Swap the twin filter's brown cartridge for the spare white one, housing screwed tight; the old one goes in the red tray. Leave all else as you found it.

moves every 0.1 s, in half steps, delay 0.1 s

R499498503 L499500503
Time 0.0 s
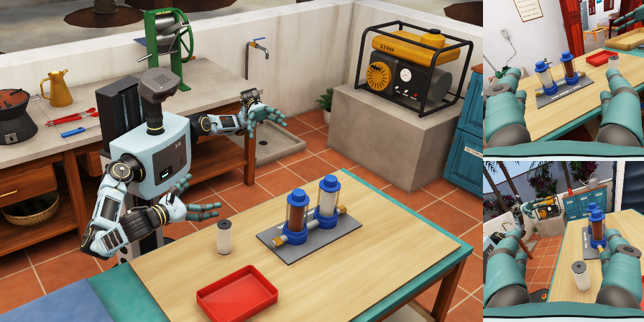C532 R473699524570507571567526431112t519434631i519566631m481566631r481434631e393745526 L527700634526509404406525477112t519566631i519434631m481434631r481566631e505751738

L499498503
R499492503e502492499 L499492503e500492500
R499484503e502484499 L498484501e500484500
R498474501e502474499 L498474501e500474500
R498464501e502464499 L498464501e500464500
R498454501e502456499 L499454503e500456500
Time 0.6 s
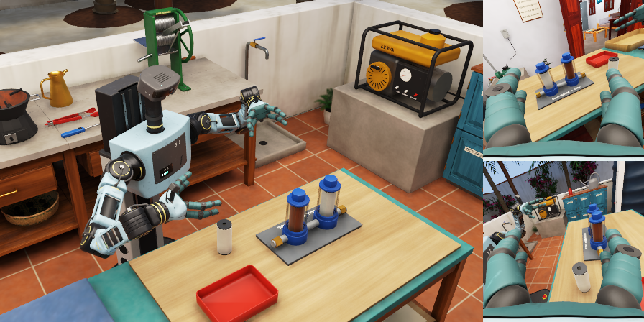C532 R473696524570507571567526431112t519434631i519566631m481566631r481434631e394742526 L527696634526509404406525477112t519566631i519434631m481434631r481566631e505748738

R499446503e502448499 L499446503e500446500
R499438503e504442499 L499438503e501438502
R499430503e506436498 L499430503e503428503
R499432503e506438498 L498434501e503432503
R498438501e504442499 L498440501e501438502
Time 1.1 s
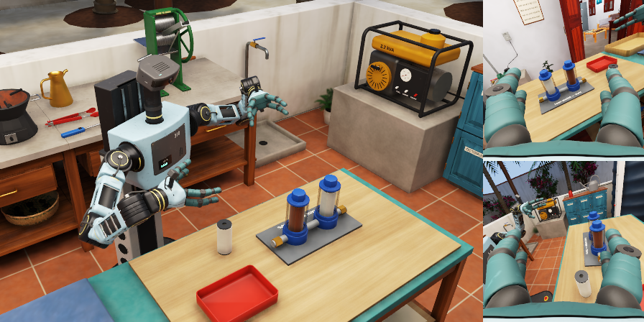C532 R473684525570507571567526431112t519434631i519566631m481566631r481434631e394730526 L527684634526509404406525477112t519566631i519434631m481434631r481566631e505735739

R498444501e502446499 L498444501e500444500
R498444501e500446500 L499444503e500446500
R499446503e500448500 L499446503e500448500
R499446503e500448500 L499448503e500450500
R499448503e500450500 L499448503e500450500
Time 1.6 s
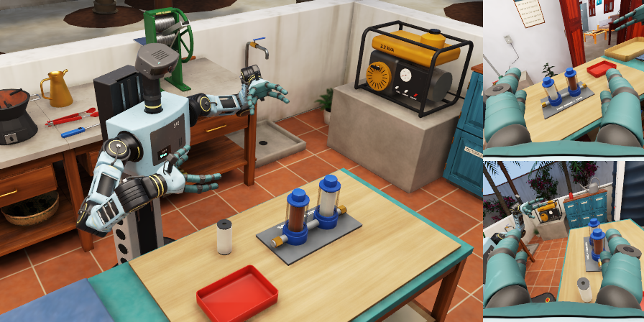C532 R474673524570507571567526431112t519434631i519566631m481566631r481434631e394719526 L527674634526509404406525477112t519566631i519434631m481434631r481566631e505725739

R498448501e502450499 L499448503e500450500
R496448501e503450501 L497448503e500448500
R496448501e503448501 L498448501e500448500
R499444503e502444499 L498444501e500444500
R499442503e502444499 L498442501e500444500
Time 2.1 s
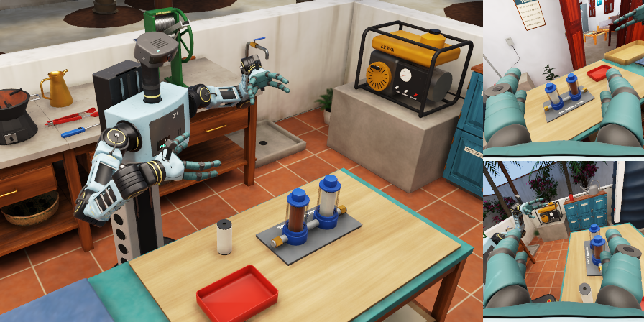C532 R473662524570507571567526431112t519434631i519566631m481566631r481434631e394709526 L527663634526509404406525477112t519566631i519434631m481434631r481566631e505714739

R499442503e500442500 L499444503e500444500
R499444503e500444500 L499444503e498446501
R499442503e500442500 L497442503e500442500
R499442503e502444499 L497442503e500442500
R498442501e502444499 L497444503e500444500
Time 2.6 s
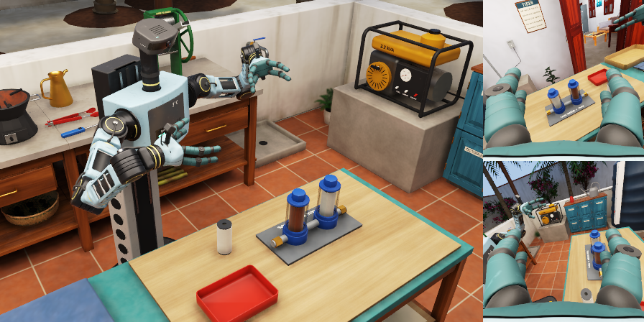C532 R474652524570507571567526431112t519434631i519566631m481566631r481434631e394700526 L527653634526509404406525477112t519566631i519434631m481434631r481566631e505705739

R496444501e502446499 L499446503e500446500
R499446503e502448499 L499446503e500446500
R499450503e500450500 L498450501e500450500
R499450503e500452500 L498450501e500452500
R496450501e500452500 L499450503e499452498
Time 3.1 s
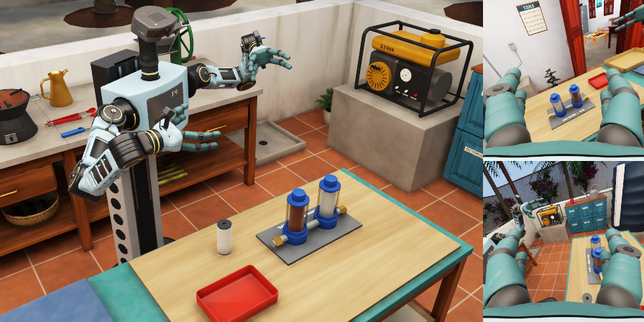C532 R474642524570507571567526431112t519434631i519566631m481566631r481434631e394689526 L527643634526509404406525477112t519566631i519434631m481434631r481566631e505695739

R496446501e503448501 L499448503e500448500
R499444503e503446501 L499444503e500446500
R499440503e503442501 L497440503e500440500
R499440503e502440499 L497438503e500438500
R499440503e502440499 L497440503e500440500
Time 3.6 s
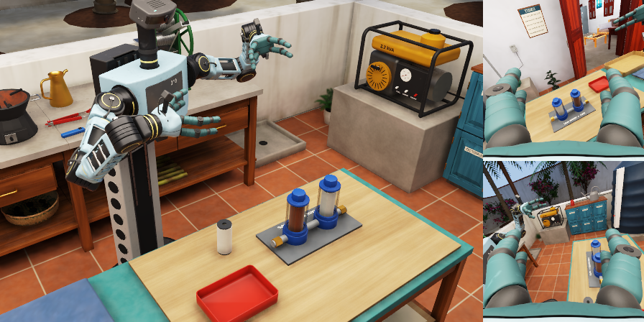C532 R474630524570507571567526431112t519434631i519566631m481566631r481434631e394677526 L527631634526509404406525477112t519566631i519434631m481434631r481566631e505682739

R497442503e502442499 L498442501e500442500
R497442503e502442499 L498442501e500442500
R499442503e502442499 L499442503e500442500
R499444503e502444499 L499444503e500444500
R499446503e502446499 L499446503e500448500
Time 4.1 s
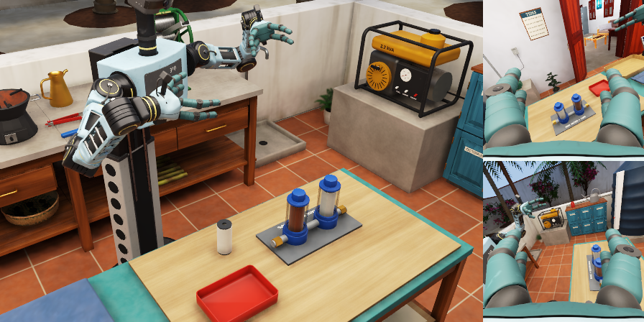C532 R473620524570507571567526431112t519434631i519566631m481566631r481434631e394668526 L527620634526509404406525477112t519566631i519434631m481434631r481566631e505673739

R496450501e498448501 L499452503e497452499
R496458501e496452501 L497458503e497462497
R498466501e496462501 L497468503e497470497
R499478503 L496478501e499480498
hold
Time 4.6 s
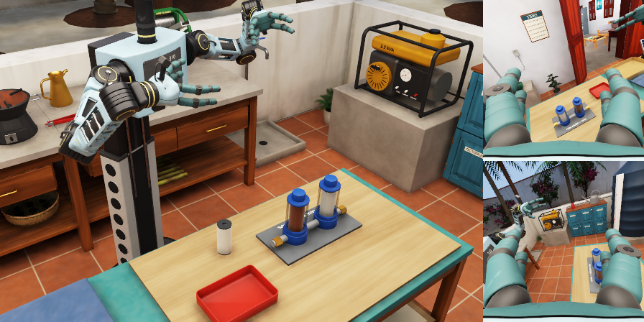C532 R473611524570507571567526431112t519434631i519566631m481566631r481434631e393657526 L526612634526509404406525477112t519566631i519434631m481434631r481566631e505663738

hold
L499496503
hold
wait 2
B503502495
B511506483
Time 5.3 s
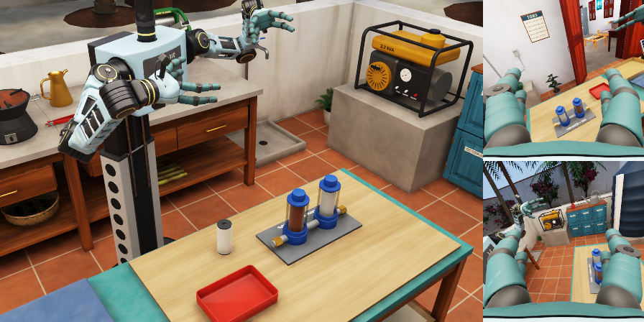C532 R473610524570507571567526431112t519434631i519566631m481566631r481434631e393656526 L527611634526509404406525477112t519566631i519434631m481434631r481566631e505663738

B522512466
B533517450
B541521439
B546523432
B547524429
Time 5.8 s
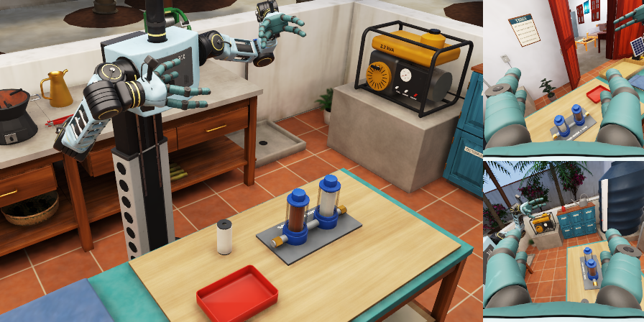C532 R469610516579507561558526422112t519434631i519566631m481566631r481434631e391656528 L536611618513509401404525489112t519566631i519434631m481434631r481566631e529662724

B546523431
B540520439
B532516451
B522512466
B511506483
